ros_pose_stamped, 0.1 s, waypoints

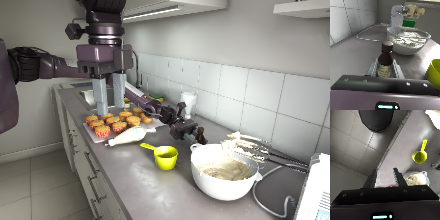R 524 -11 279, 0 0 -100, 19 98 0, 46. L 708 319 39, 75 -61 -25, -63 -78 0, 35. Camera 716 -378 410, -20 92 -33, 98 21 1
right_pose: {position: {x: 0.5237, y: -0.0111, z: 0.2787}, orientation: {x: -0.094, y: -0.996, z: 0.000, w: 0.002}}
right_gripper: {position: 0.0458}
left_pose: {position: {x: 0.7080, y: 0.3188, z: 0.0385}, orientation: {x: 0.746, y: -0.266, z: 0.576, w: 0.204}}
left_gripper: {position: 0.0348}

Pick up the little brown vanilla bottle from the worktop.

right_pose: {position: {x: 0.5234, y: -0.0109, z: 0.2785}, orientation: {x: -0.225, y: -0.974, z: 0.001, w: 0.002}}
left_pose: {position: {x: 0.7079, y: 0.3178, z: 0.0474}, orientation: {x: 0.749, y: -0.264, z: 0.573, w: 0.204}}
left_gripper: {position: 0.0253}
